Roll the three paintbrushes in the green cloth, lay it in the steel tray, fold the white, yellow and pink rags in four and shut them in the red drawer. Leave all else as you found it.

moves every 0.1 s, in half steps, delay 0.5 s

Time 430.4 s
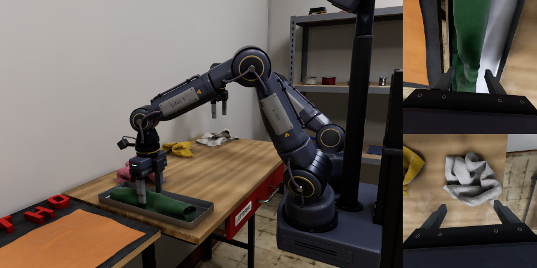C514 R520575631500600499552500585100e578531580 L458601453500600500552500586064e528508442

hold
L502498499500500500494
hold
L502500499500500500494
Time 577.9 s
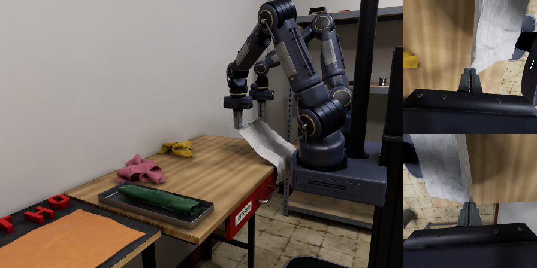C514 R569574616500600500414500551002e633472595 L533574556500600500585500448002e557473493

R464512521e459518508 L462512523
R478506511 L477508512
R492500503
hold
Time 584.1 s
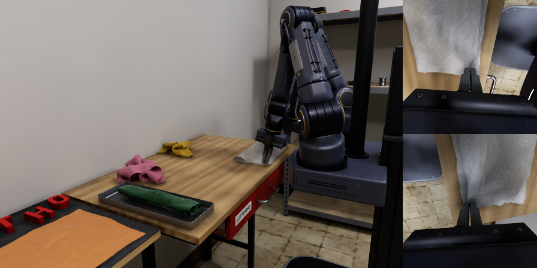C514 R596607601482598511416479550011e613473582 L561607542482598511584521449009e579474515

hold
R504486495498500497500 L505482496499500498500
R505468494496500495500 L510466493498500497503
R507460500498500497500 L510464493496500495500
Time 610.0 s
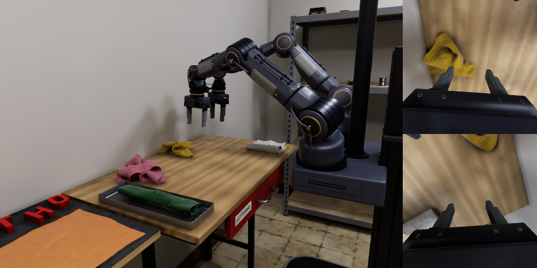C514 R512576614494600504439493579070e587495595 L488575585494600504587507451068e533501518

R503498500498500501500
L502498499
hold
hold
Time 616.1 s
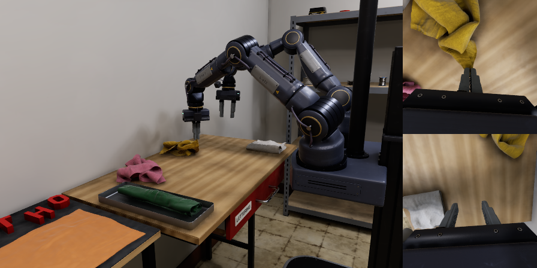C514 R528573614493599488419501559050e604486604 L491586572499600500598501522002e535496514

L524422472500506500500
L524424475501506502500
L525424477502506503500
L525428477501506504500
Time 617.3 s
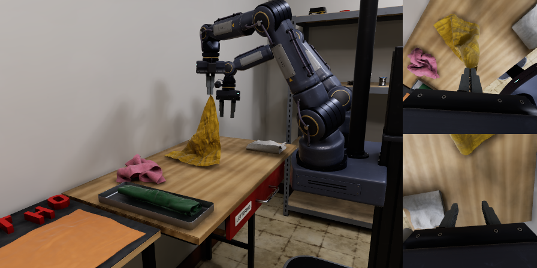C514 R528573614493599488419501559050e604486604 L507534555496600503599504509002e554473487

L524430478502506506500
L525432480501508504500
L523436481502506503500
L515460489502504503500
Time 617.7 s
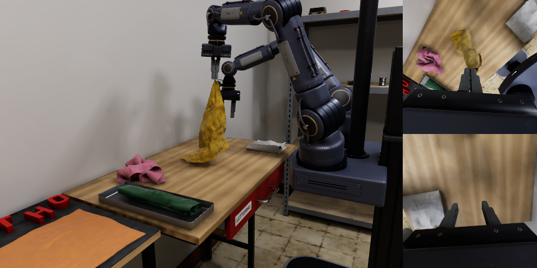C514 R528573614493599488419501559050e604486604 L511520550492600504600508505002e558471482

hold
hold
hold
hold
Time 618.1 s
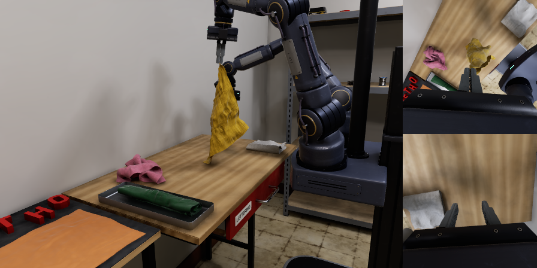C514 R528573614493599488419501559050e604486604 L516505546489599507599511500002e561470478

hold
hold
hold
hold
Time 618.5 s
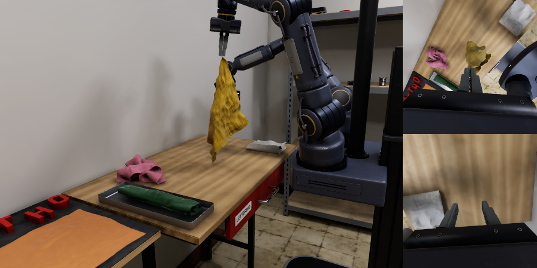C514 R528573614493599488419501559050e604486604 L518500545488599508599512498002e562469477

hold
hold
hold
hold
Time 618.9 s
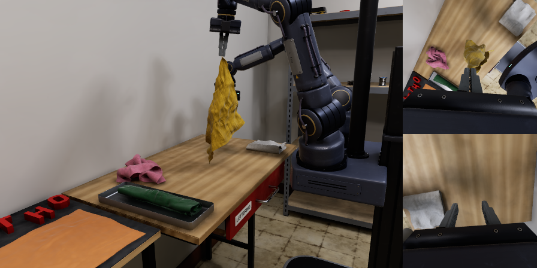C514 R528573614493599488419501559050e604486604 L518500545488599508599512498002e562469477

hold
hold
hold
hold
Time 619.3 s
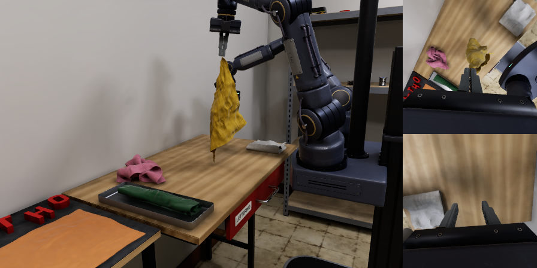C514 R528573614493599488419501559050e604486604 L518500545488599508599512498002e562469477

hold
hold
hold
hold
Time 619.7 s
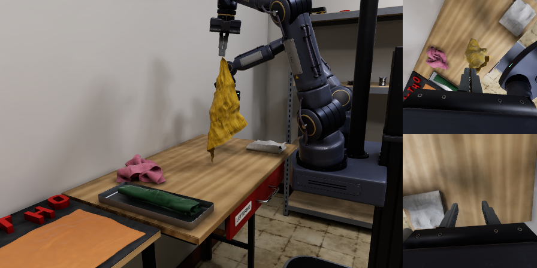C514 R528573614493599488419501559050e604486604 L518500545488599508599512498002e562469477

hold
hold
hold
hold
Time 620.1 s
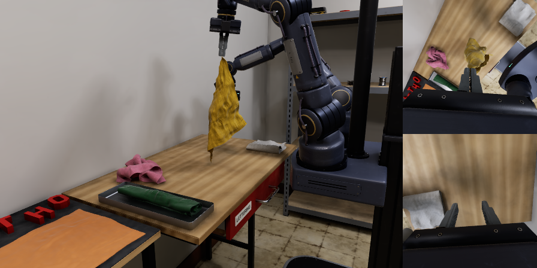C514 R528573614493599488419501559050e604486604 L518500545488599508599512498002e562469477

hold
hold
hold
hold
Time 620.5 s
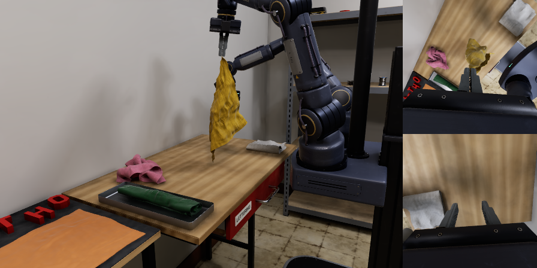C514 R528573614493599488419501559050e604486604 L518500545488599508599512498002e562469477

hold
hold
hold
hold
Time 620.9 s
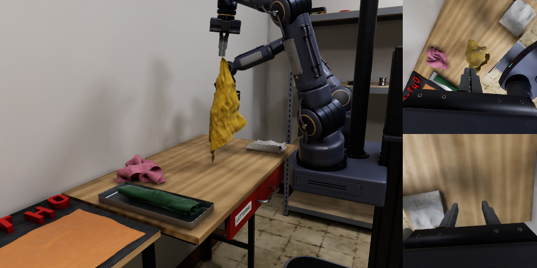C514 R528573614493599488419501559050e604486604 L518500545488599508599512498002e562469477

hold
hold
hold
hold
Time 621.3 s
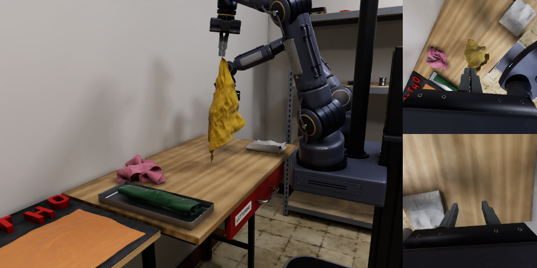C514 R528573614493599488419501559050e604486604 L518500545488599508599512498002e562469477

hold
hold
hold
R523488474494504505500
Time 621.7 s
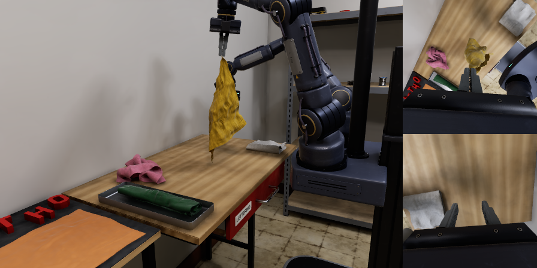C514 R528573614493599488419501559050e604486604 L518500545488599508599512498002e562469477

R544476448487510509497
R551470438487512512500
R547472439487512512500 L503498498
R541474438484512512500
R538476440484512512497
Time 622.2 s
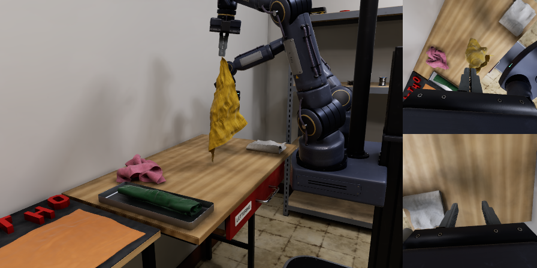C514 R528573614493599488419501559050e604486604 L518500545488599508599512498002e562469477

R534478441485512511500
R528482443485512511500
R524484441485514511500
R521486443485512511500
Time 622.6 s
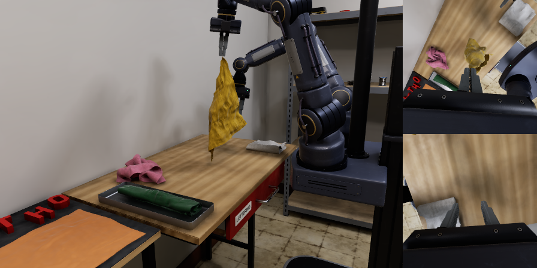C514 R537568602483597480424500565047e618478602 L518500545488599508599512498002e562469477

R515488445483512510500
R511490447481512508497
R509490444481512508500
R508490443483512507500
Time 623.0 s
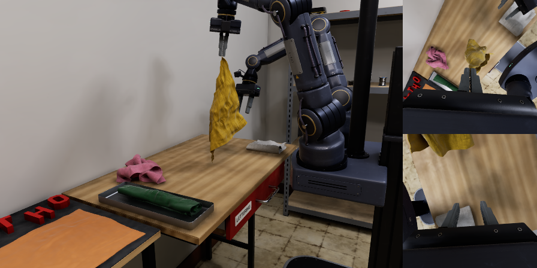C514 R544563590473592472430501572044e630474599 L518500545488599508599512498002e562469477

R503492443483512507500
R499494441481512508500
R497494441481512508500
R494494440481512508497
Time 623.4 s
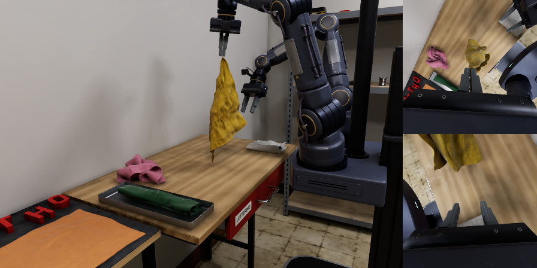C514 R548561578463586464438506578044e638472596 L518500545488599508599512498002e562469477

R489494444481512508500
R487496448483510507500
R492498469491506504500
R499500488
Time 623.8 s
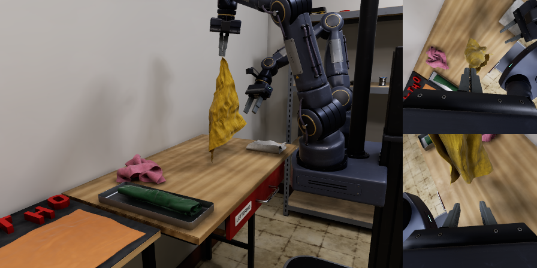C514 R548559565455578457445513582041e641471595 L518500545488599508599512498002e562469477

hold
hold
hold
R502498499
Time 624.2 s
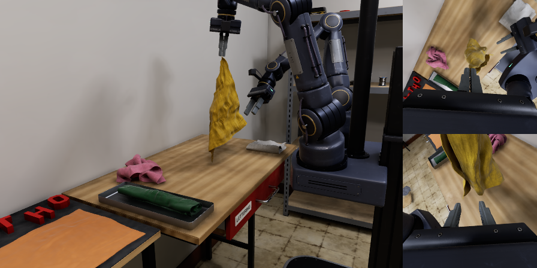C514 R546559553446569452451521585038e639472596 L518500545488599508599512498002e562469477

hold
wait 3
R492510486
R484520472500500500503
R480524470
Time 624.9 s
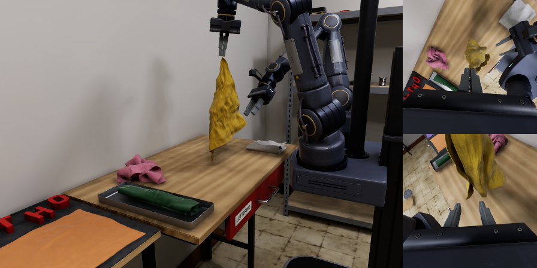C514 R545559552445568451452522585038e638472596 L518500545488599508599512498002e562469477

R484522475
R485520479
R484520482
R488516487
R490512490
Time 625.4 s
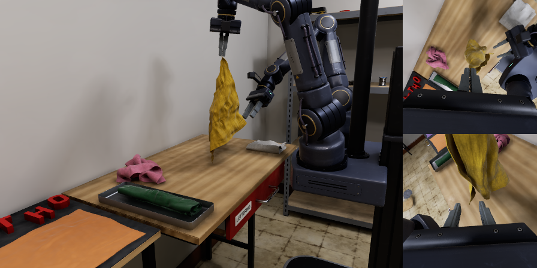C514 R543562548446568451452522585038e634473597 L518500545488599508599512498002e562469477

hold
hold
hold
R502500499500500500493
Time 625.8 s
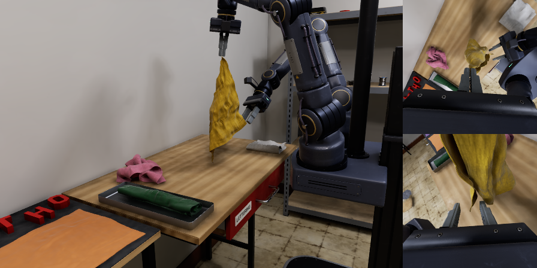C514 R539567544445568451452522585041e624476600 L518500545488599508599512498002e562469477

R502500499
hold
hold
R502498499500500500493
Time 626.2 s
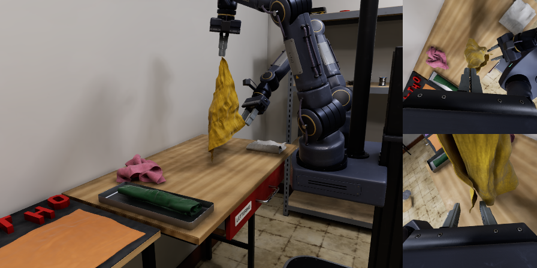C514 R538568543445568451452522585041e622476600 L518500545488599508599512498002e562469477

hold
R502498499500500500493
hold
R503500500500500500493
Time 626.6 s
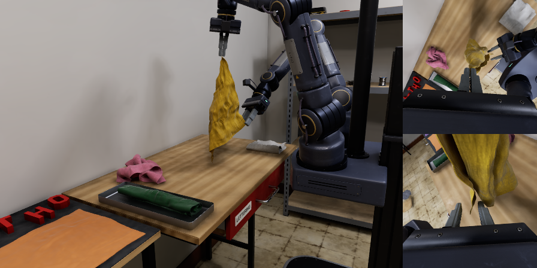C514 R538568543445568451452522585034e622476600 L518500545488599508599512498002e562469477

hold
R502498499500500500495
hold
R502498499501500502497
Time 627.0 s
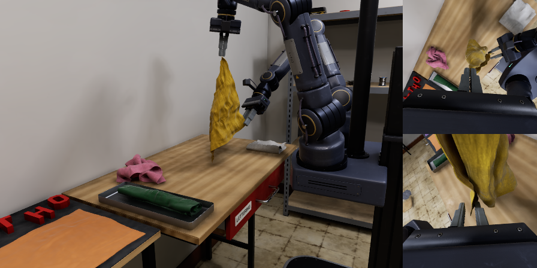C514 R538568543446568451452522585020e622476600 L518500545488599508599512498002e562469477

hold
hold
hold
R502500499500500500497
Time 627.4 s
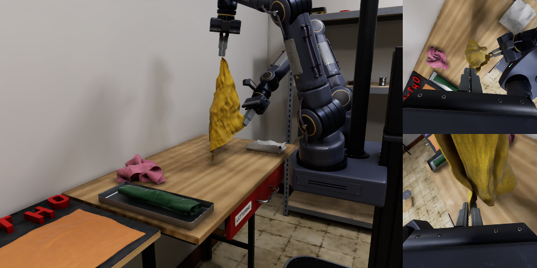C514 R538568543446568451452522585006e622476600 L518500545488599508599512498002e562469477

R502500499500500500504
hold
hold
hold
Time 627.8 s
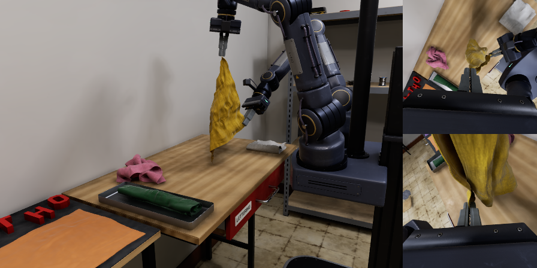C514 R538568543445568451452522585002e622476600 L518500545488599508599512498002e562469477

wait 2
R506492505504496499500 L502502496499486498500
R511486515509492496500e522478462 L501506492500472497500
R513484518511492495500e524476458 L501506492502468496500
R512482516512492496500e522482469 L501506492502468496500
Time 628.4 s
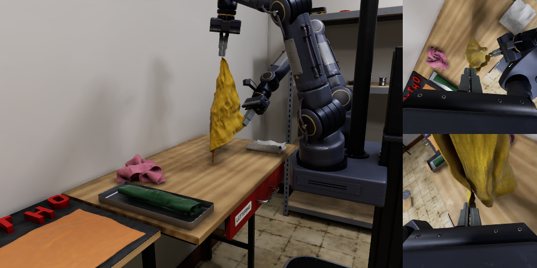C514 R538568543445568451452522585002e622476600 L518500545488599508599512498002e562469477

R511482519512492496500e521486478 L501508492502468496500
R511482519510492497500e520490480 L502508489502468496500
R512482516510490497500e518492484 L503508488502468496500
R513482515511490495500 L503508490502468496500
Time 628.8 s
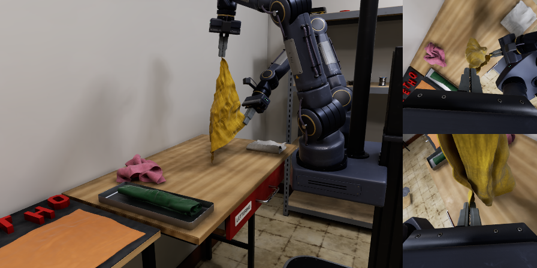C514 R539566545448570452449520584002e624474596 L518501544488599506599511509002e562469477

R512480516511492495500 L503508490502468496500
R511480519512492496500 L502508489502466496500
R512480516512490496500 L503508488502466496500
R512480516512490496500 L503510488500468497500
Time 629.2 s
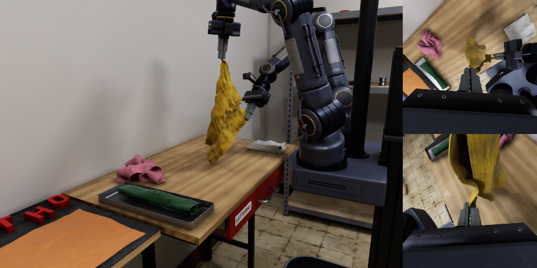C514 R541563549452576455445514582002e629471591 L517503542490599505594508533002e563469476

R512480516512492496500 L503510488500468497500
R512480516511492495500 L502510489502468496500
R512478516511490495500 L501510487503466498500
R513476518510490493500 L502512486502464499500
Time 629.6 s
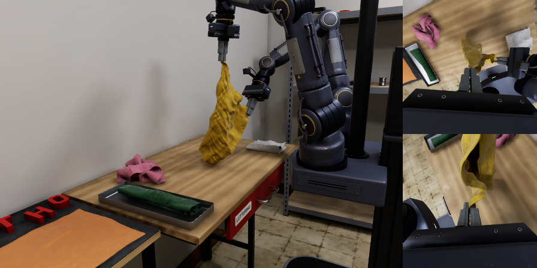C514 R544559553458581459440509579002e634470589 L518505540492600505583504555002e564469475

R513476518510492493500 L504512485500464497500
R513474518510492493500 L504514485500464497500
R513472518510490493500 L504514485502464499500
R513472518511490492500 L505514484502464499500
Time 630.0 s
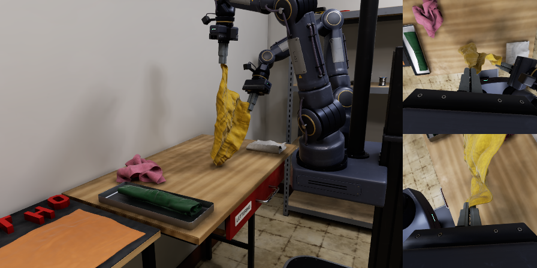C514 R546555556464586463435505576002e636469588 L518507538494600504568502574002e564469473

R512474516511492492500 L505514484502464499500
R512474516510492493500 L504514482500464497500
R513472518510492493500 L504514482500464497500
R512472516510492493500 L505514484502464499500
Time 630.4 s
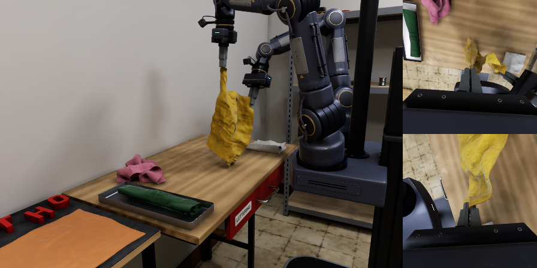C514 R548549560471590467430503571002e638469587 L518511535494600503545500589002e565469471

R512474513510490493500 L505514484502464499500
R512476513510490490500 L505514484500464497500
R509476513510492490500 L505512484500464497500
R508478511510492493500 L507510485502464499500
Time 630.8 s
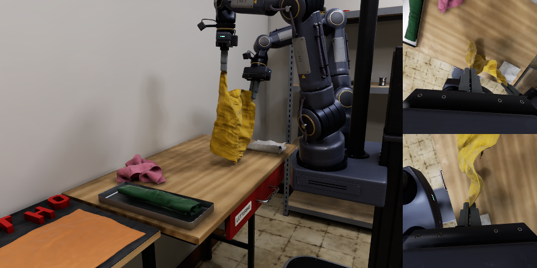C514 R551544564478594473425502567002e639469587 L518514531495600502519499598002e567469468

R510480510509492496500 L507510485502466499500
R510482510509494496500 L505510486502466499500
R508482511508496494500 L505510486500464497500
R507482510508496494500 L505510486499466498500
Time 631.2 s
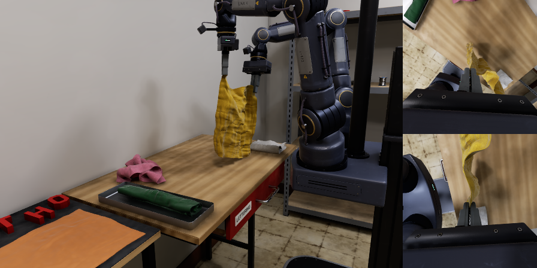C514 R553538568485597478421502562002e638469587 L519517528496600502492498600002e568469465

R507482507508496497500 L505510486499466498500
R507482507508496497500 L507508485500466500500
R507484507509496496500 L507508485500466500500
R507484507509496496500 L506506488500466497500
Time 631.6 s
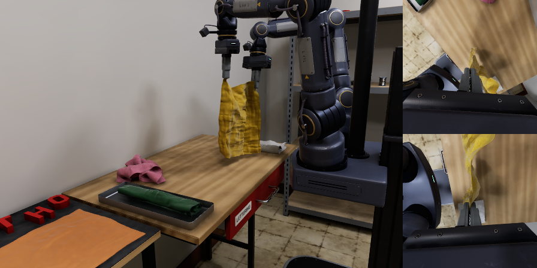C514 R554534571491598485418501558002e638468586 L520520525497600502466497594002e569469462

R506484508508496497500 L506508488500464497500
R506486505506496495500 L506508488499466498500
R505486504508496494500 L505506486499466498500
R505488504509496496500 L506506488500468500500
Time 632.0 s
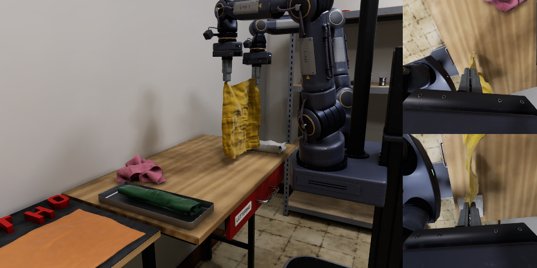C514 R556530573495599490417501555002e637468586 L521523522498600501443498582002e570469460

L504504492500480500500
R503496500
hold
L503498500
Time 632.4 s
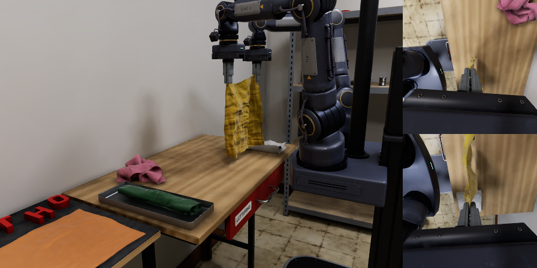C514 R557526574499600497415501553002e635468585 L522525519499600500421499562002e571469458

R503500500
hold
hold
hold
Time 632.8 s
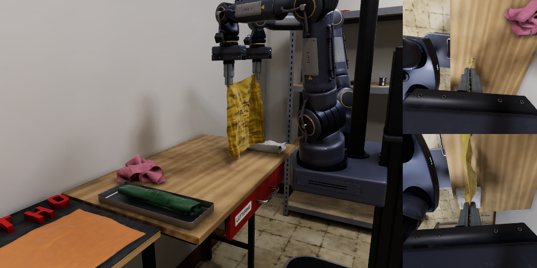C514 R557525575500600500414500552002e635468585 L522525518500600500414500551002e572469457

hold
hold
hold
hold
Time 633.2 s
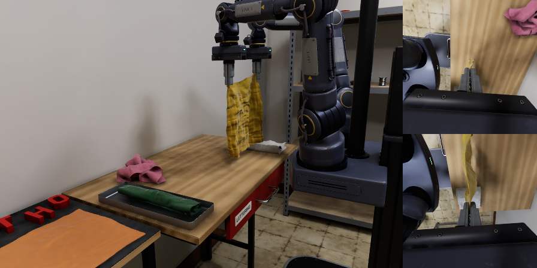C514 R557525575500600500414500552002e635468585 L522525518500600500414500552002e572469457

hold
hold
hold
hold
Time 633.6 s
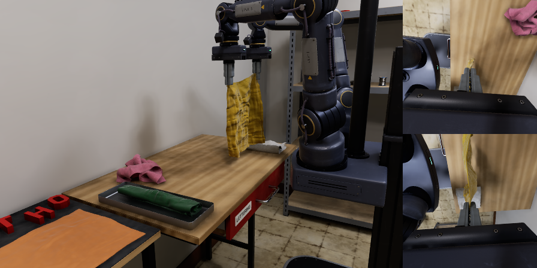C514 R557525575500600500414500552002e635468585 L522525518500600500414500552002e572469457

hold
hold
hold
hold
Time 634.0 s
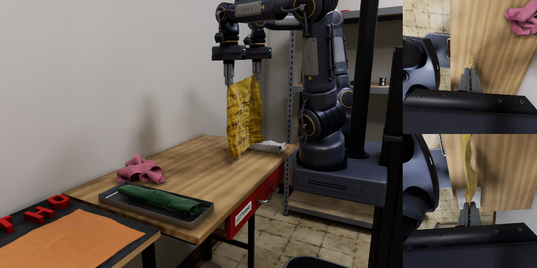C514 R557525575500600500414500552002e635468585 L522525518500600500414500552002e572469457

hold
R511498495 L507498493
R517498490 L513498483
R519498486 L515498479
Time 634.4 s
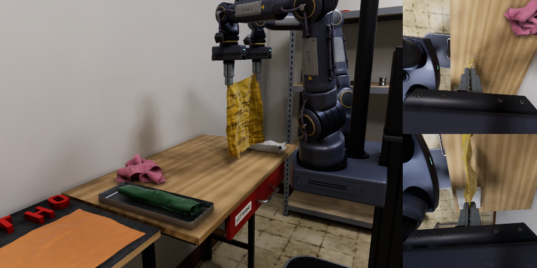C514 R557525575500600500414500552002e635468585 L522525518500600500414500552002e572469457

R518500487 L515500479
R517500490 L513500481
R519498489 L515498479
R521498488 L515498479
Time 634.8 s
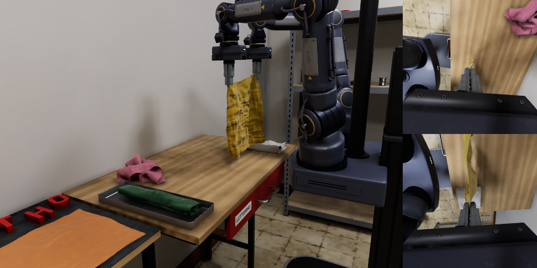C514 R557525575500600500414500552002e635468585 L522525518500600500414500552002e572470457

R519498489 L514498482
L509500489
R505500496
hold
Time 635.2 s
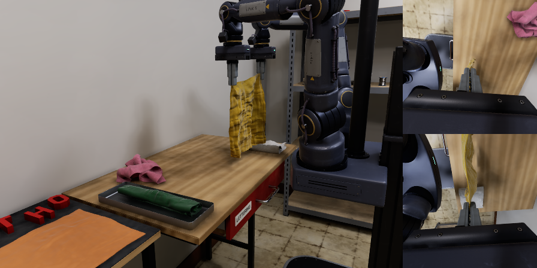C514 R561525572500600500414500552002e638468585 L525525513500600500414500552002e574470452

hold
hold
hold
hold
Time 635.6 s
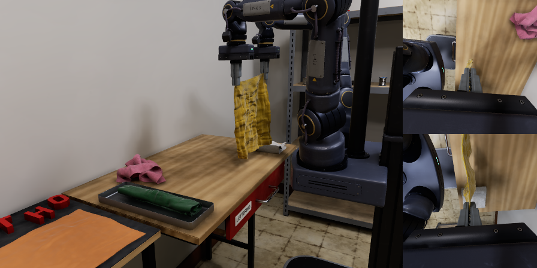C514 R564525570500600500414500552002e641468585 L527525510500600500414500552002e576471448

hold
hold
hold
R528502484 L530502483
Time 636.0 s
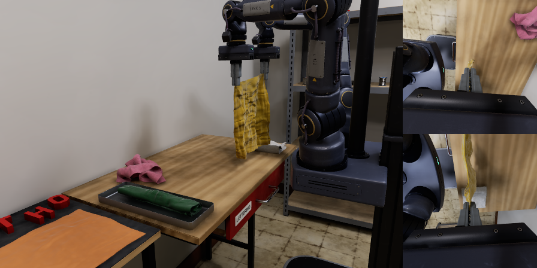C514 R564525570500600500414500552002e641468585 L527526510500600500414500552002e576471448

R554504468 L557504466
R563504461 L565504460
R557506466 L557508466e517526445
R549508472 L549510472
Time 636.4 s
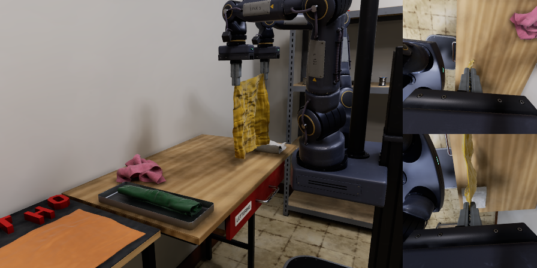C514 R564525570500600500414500552002e641468585 L527526510500600500414500552002e576471448

R547510473 L549510472
R546510474 L546508474
R542510477 L540510476
R531512482 L531512482
